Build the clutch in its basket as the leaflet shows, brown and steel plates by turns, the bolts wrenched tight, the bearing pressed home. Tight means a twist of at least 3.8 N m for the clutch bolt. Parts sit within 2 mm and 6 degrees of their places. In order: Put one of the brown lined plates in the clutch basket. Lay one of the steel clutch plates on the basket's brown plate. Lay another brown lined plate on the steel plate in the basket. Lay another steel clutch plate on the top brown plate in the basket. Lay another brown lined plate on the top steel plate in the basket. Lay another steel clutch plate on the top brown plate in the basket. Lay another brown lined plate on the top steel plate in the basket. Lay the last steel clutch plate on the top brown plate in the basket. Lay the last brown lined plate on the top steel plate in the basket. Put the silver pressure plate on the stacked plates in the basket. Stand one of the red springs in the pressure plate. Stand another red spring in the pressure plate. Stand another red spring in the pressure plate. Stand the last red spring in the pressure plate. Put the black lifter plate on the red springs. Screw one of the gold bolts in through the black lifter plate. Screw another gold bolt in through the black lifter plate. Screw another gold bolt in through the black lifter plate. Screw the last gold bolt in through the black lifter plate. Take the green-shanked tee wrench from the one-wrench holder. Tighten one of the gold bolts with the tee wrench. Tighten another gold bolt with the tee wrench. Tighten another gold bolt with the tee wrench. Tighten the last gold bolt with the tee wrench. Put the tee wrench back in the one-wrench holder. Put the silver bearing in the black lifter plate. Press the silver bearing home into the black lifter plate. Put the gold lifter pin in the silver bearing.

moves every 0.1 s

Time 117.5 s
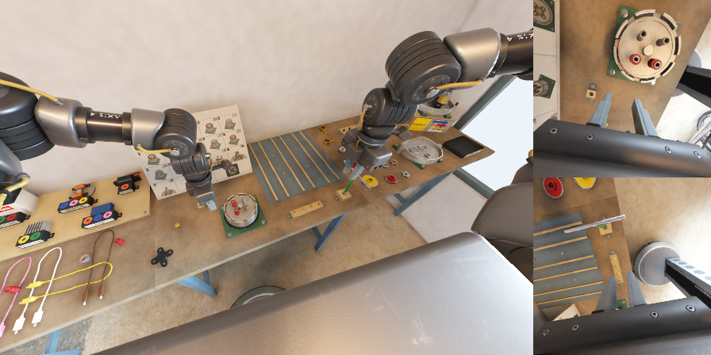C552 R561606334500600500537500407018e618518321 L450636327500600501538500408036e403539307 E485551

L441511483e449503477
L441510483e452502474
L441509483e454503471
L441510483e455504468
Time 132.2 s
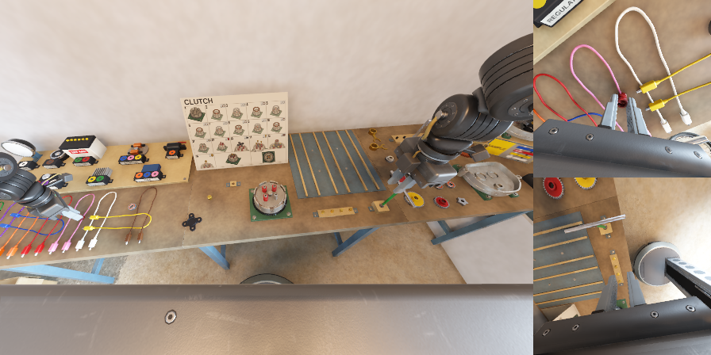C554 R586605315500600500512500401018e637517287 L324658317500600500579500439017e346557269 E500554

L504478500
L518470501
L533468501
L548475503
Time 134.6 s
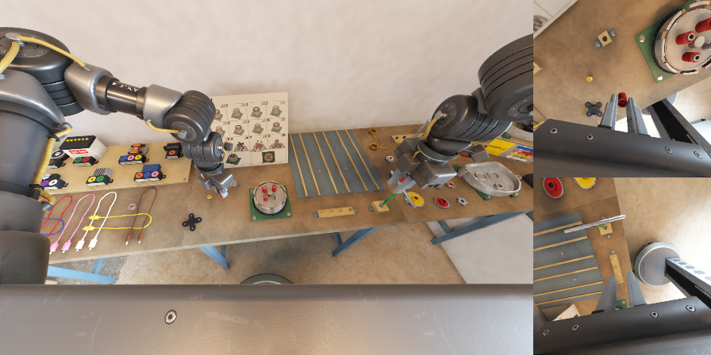C554 R586605315501600500512500401018e637518287 L466632327500600500579500439017e411537327 E500554

L563493504e561497510
L563494504e560498506
L563493504e562490500
L558496503e558489496
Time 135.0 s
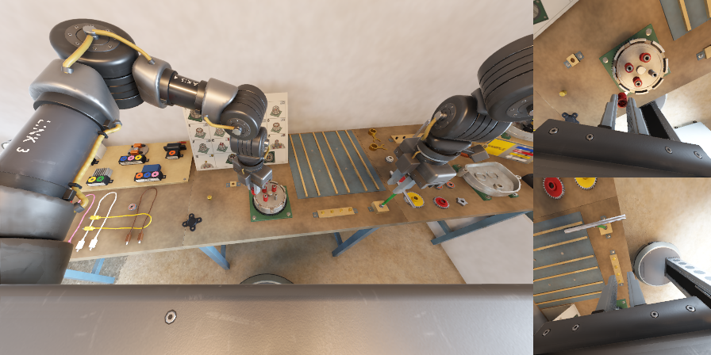C554 R586605315501600500512500401018e637518287 L493629328500600499579500439017e437535330 E500554

L551500503e551495494
L532509502
L514517502
L503513501
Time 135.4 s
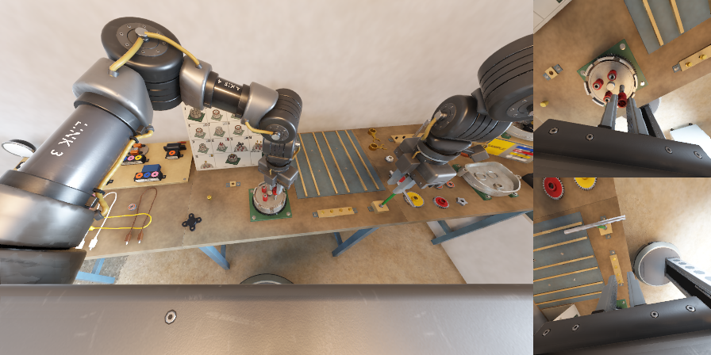C554 R586605315500600500512500401018e637518288 L508632330500600500579500439017e453536329 E500554

hold
hold
hold
L500501500
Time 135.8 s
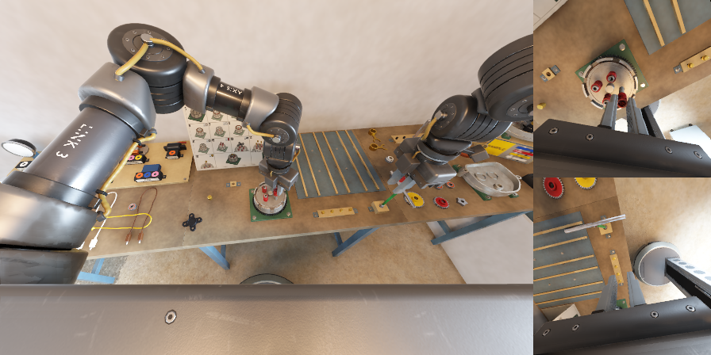C554 R586605315500600500512500401018e637518288 L508633330500600500579500439017e453537329 E500554

L500503501
L499505501
L499505500
L500505500
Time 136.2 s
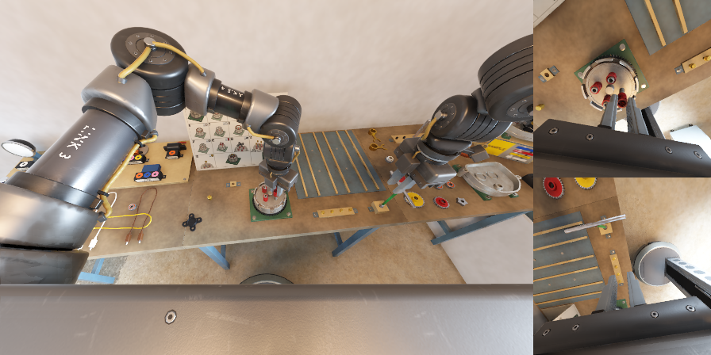C554 R586605315500600500512500401018e637518287 L508635330500600500579500439017e453539329 E500554

L500504500
hold
hold
hold
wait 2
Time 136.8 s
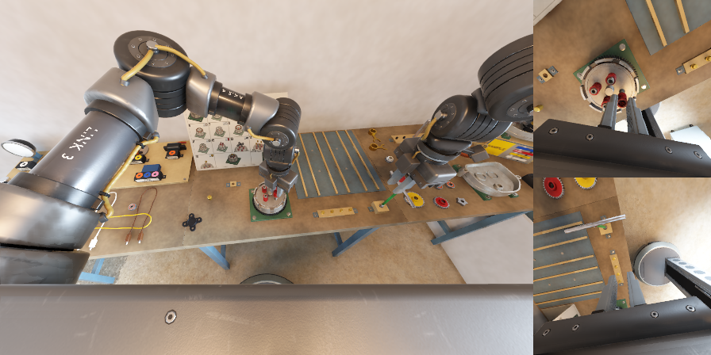C554 R586605315500600500512500401018e637518288 L508636330500600500579500439017e454539329 E500554

L499500500
hold
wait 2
L500505499
L500510499
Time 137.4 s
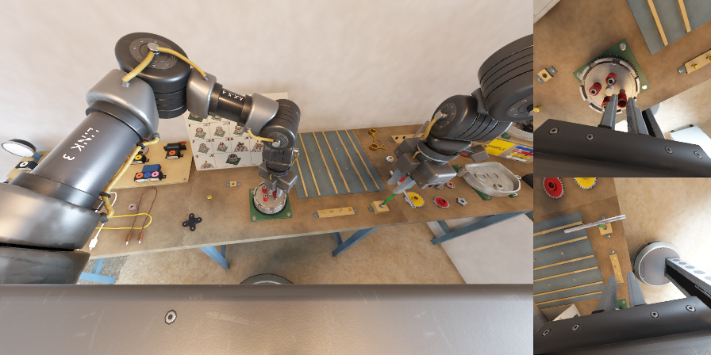C554 R586605315500600500512500401018e637518288 L508638330500600500579500439017e453540329 E500554

L500512500
L500511500
L500508500
L500506500500500500510
